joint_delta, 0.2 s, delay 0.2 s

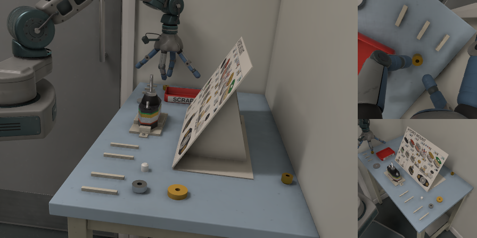R joints -70 52 48 64 0 68 -35, 592 310 65, 0 0 -100, 60 80 0, 33, tips 0 -26 157, 124 0 139, 0 26 158, -124 0 138. Torso joints 593. Base. Camera 188 -1010 430, 31 88 -37, 95 -31 7

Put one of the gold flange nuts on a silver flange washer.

R500500530512500458500501t500500500i500500500m500500500r500500500 B500500500
